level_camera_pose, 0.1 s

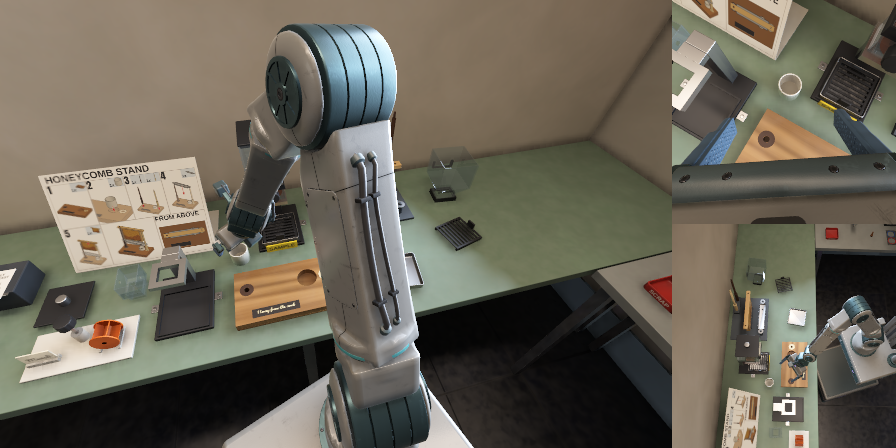R -242 596 516, -36 83 43, 67 -9 74, 110. Base. Head -32 47. Camera 1618, 0 73 68, 100 0 0
R440649379464583543567491574110 B500500500 E500500

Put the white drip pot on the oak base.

R439650378464583543573497568110
